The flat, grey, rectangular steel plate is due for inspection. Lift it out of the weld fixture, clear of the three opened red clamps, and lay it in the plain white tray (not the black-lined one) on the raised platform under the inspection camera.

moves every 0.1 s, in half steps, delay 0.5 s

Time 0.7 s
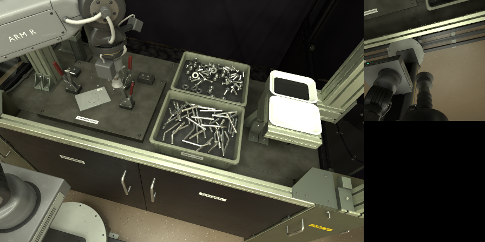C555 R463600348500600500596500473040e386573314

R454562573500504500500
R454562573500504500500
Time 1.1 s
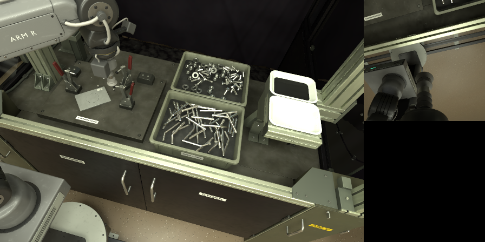C555 R455610359500600500596500472040e382573313

R454562571500504500500
R454562573500504500500
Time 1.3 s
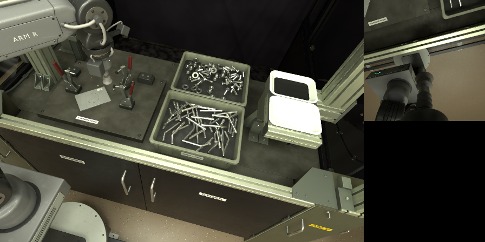C555 R450617368500600499596500471040e381573314

R454562573502504500500
R454562571502504500500
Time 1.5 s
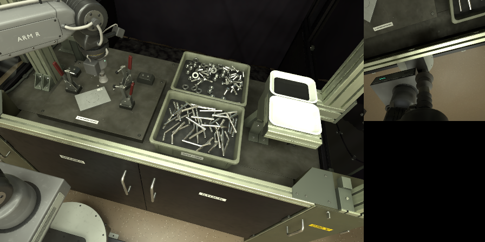C555 R446622374500600499595500469040e381573314

R454562571500504500500
R454562573500504500500
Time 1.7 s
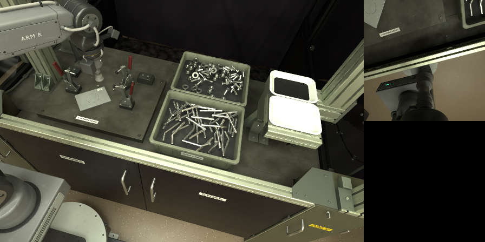C555 R439631384500600499595499468040e382573318

R454564573502504500500
R454564571502504500500
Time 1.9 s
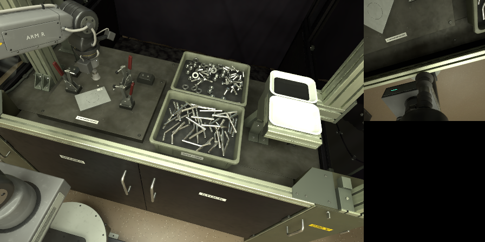C555 R435636390500600500594499466040e383573320

R456566569
R460572565500504500500
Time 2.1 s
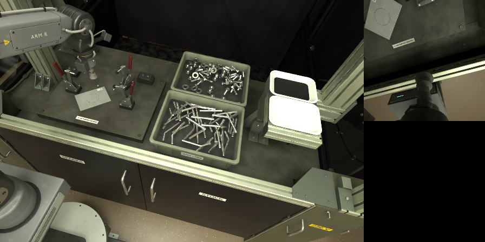C555 R428645400500600499593499464040e385575327

R463580557
R467588549
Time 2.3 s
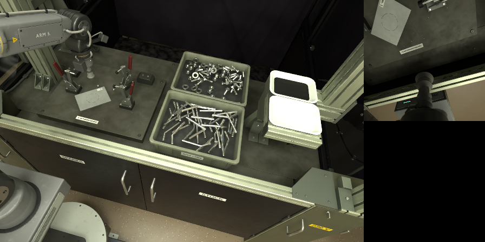C555 R423652408500600500593499463040e387577333

R473594541
R479598535
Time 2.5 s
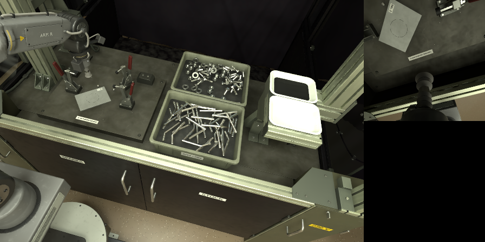C555 R418659416500600500592499462040e388580339

R485596524
R490592514
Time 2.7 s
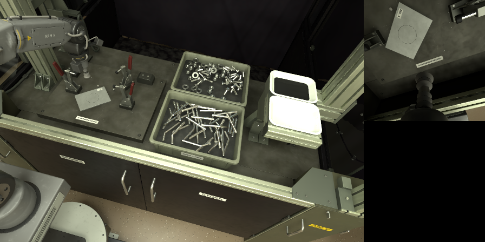C555 R414666421500600499592499461040e389582343

R496574506
R498550502
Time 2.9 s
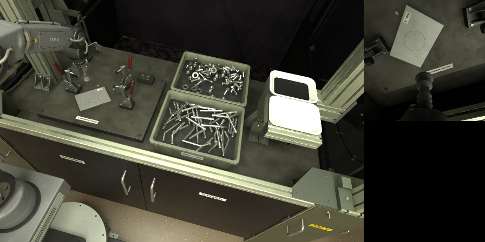C555 R410679427500600499592499461040e390588353

R500526500
hold
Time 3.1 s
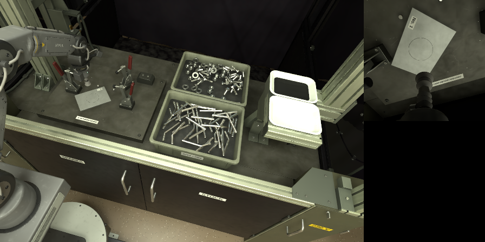C555 R409687430500600499592499461040e391591356

hold
hold
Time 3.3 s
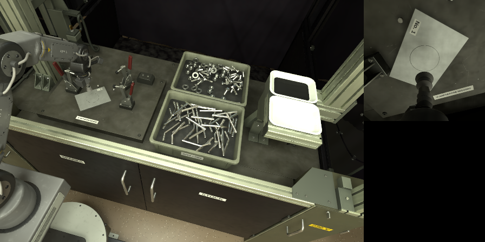C555 R408699431500600499592499461040e392597363

R500502500500500500460
R500512498
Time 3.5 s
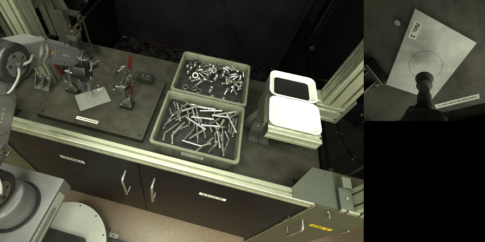C555 R408702431500600500592499461040e392599364

R502520498
R502526498
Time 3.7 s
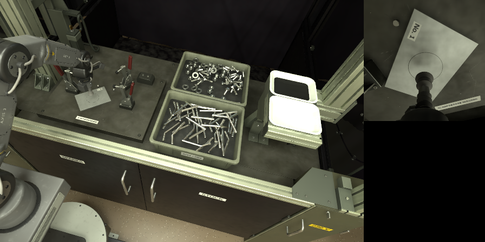C555 R408702431501600500592499461040e392599364

R502528500
R500524500
R500514500
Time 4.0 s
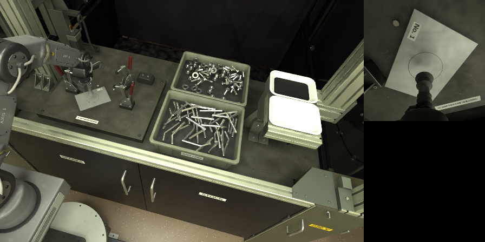C555 R408702431500600500592499461040e392599364

R500506500
hold
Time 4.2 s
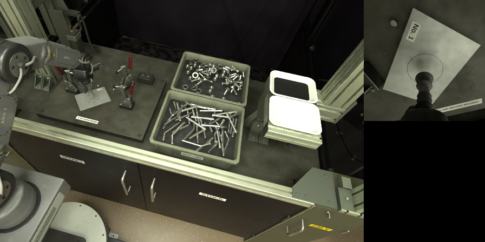C555 R408705431501600500592499461000e393600366

hold
R500492498
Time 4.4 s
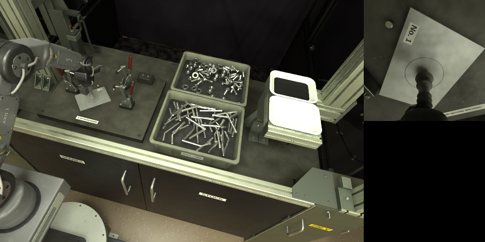C555 R408708431500600500592499461000e393601367

R498474496
R498444484
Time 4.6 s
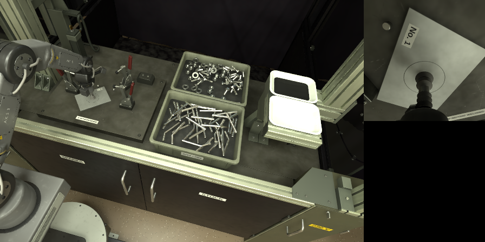C555 R408709431500600500592499461000e393602367

R495422472
R495404466
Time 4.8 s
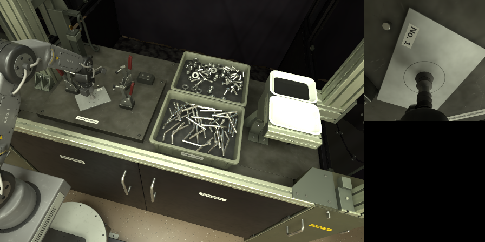C555 R408709431500600500592500461000e393602367

R495394468
R497390478
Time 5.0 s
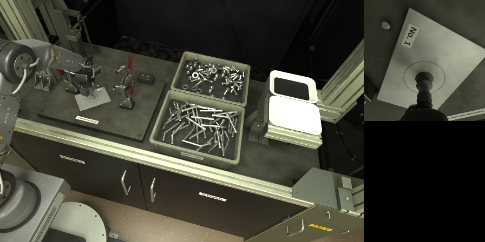C555 R408707430500600500592499461000e393601366

R500392488500502502500
R508392492500508502500
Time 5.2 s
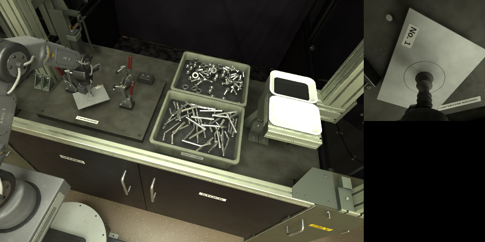C555 R407699427501600500592499461000e391595361

R518392490500514500500
R534396485500520498500
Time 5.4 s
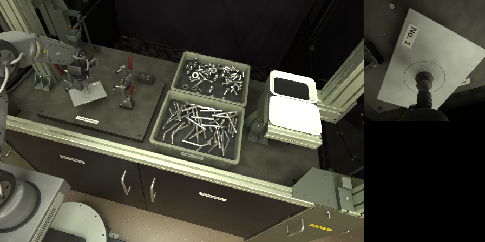C555 R407688423501600500592499461000e389589354

R548404481500524500500
R565418474500526500500
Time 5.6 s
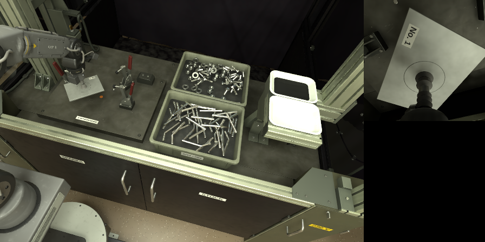C555 R407677422500600500592500460000e388585348

R577432470500526500500
R587450468500526500500
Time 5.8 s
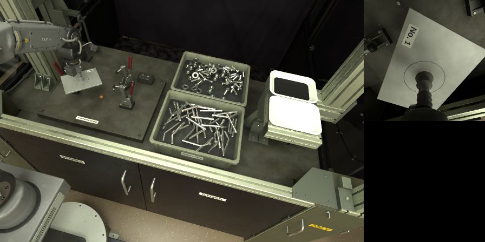C555 R409665421500600500590500455000e386582343

R593464468500526500500
R597474467500526500500
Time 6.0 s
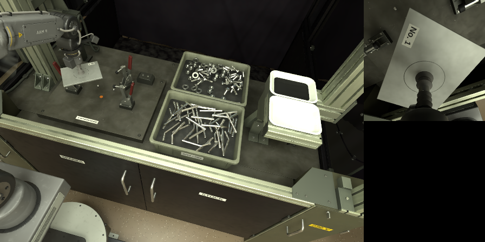C555 R414655419500600500585500447000e386580340

R599478465500526498500
R599482465500526498500
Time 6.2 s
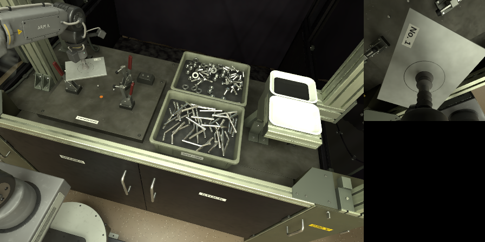C555 R422647415500600500579500439000e387579338

R597482465500524500500
R597482465500524500500
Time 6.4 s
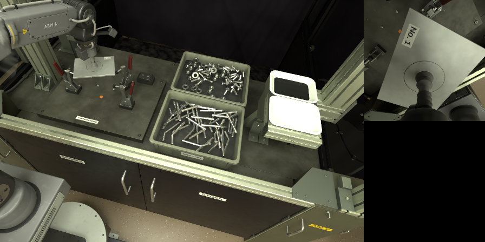C555 R433644412499600500573500431000e390580337

R597482465500526498500
R595484468500524498500
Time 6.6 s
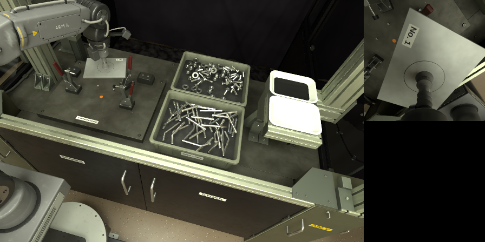C555 R441642409500600500567500426000e392580338

R587484470500518500500
R567486476502510500500
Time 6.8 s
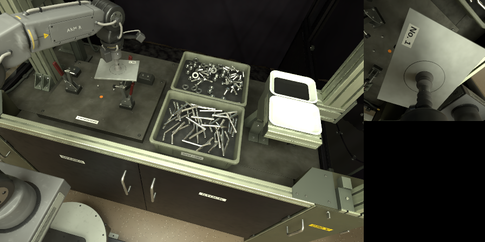C555 R455640405500600500558500418000e398583340

R544490483
R520494491500502498500
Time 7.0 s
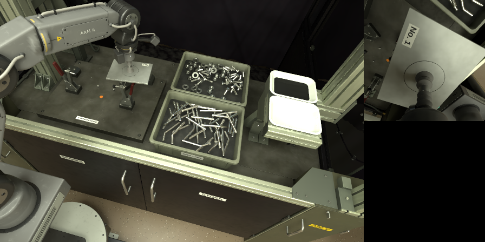C555 R466638401500600500549500413000e403586341

hold
R500494500500500500500
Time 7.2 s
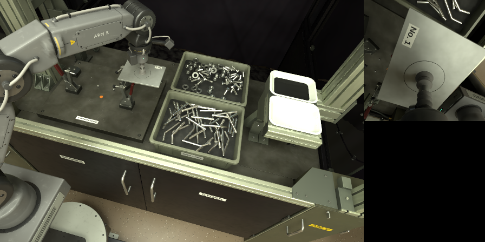C555 R476637398500600499542500409000e409590343

hold
hold
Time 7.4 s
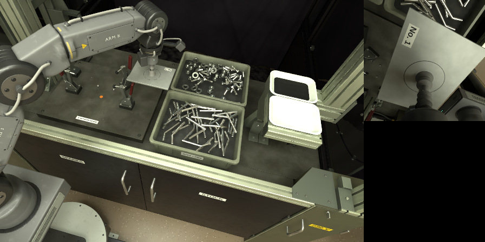C555 R481636396500600500541500409000e411591343

hold
B500496500
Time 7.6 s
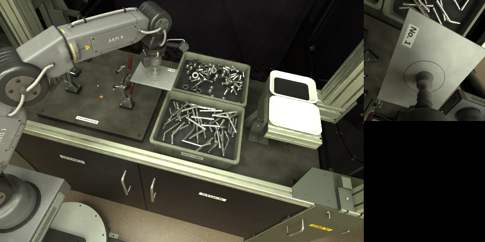C555 R483636396500600500540500408000e412592344

B500488500
B500479500
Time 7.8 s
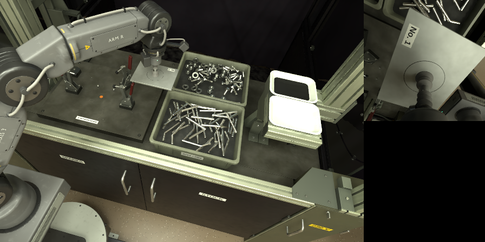C555 R483636396500600500540500409000e413592344

R500498498 B500470500
B500463500
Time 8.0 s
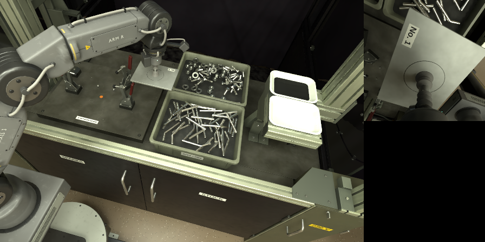C555 R483636396500600500541500409000e413592344

B500456500
B500450500
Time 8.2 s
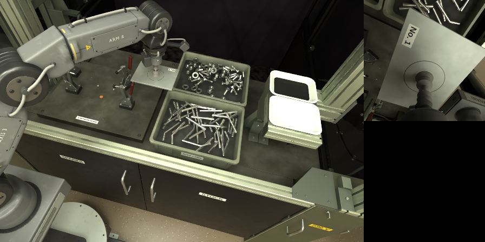C555 R484636396500600500541500409000e413592343

B500445501
B499440501
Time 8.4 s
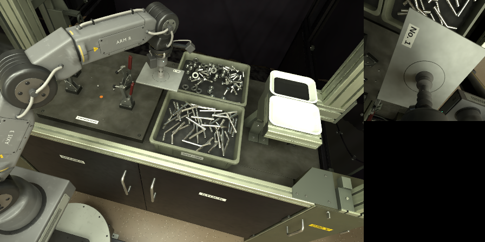C555 R491636394500600500541500409000e421592341

B499436500
B500434500
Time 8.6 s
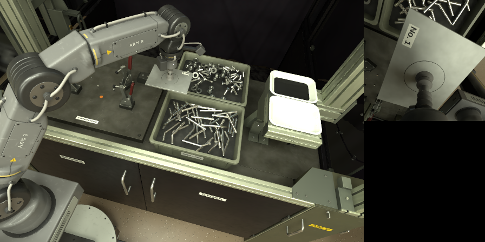C555 R500636391500600500541500409000e430592339

B500433500
B500432500
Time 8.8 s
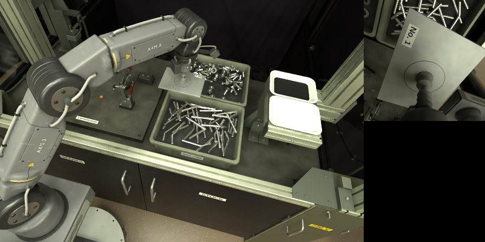C555 R512636388500600500541500409000e442592336

B500432500
B500434501
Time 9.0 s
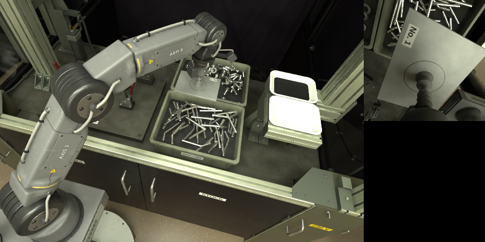C555 R525636384500600500541500409000e456592331

B499438501
B499442500
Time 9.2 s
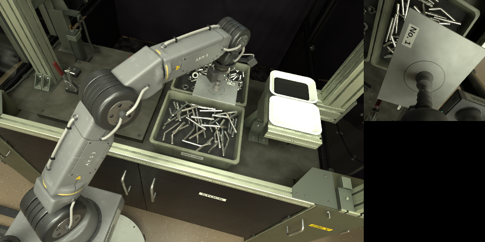C555 R540636380500600500541500409000e470592328

B500447500
B500452500
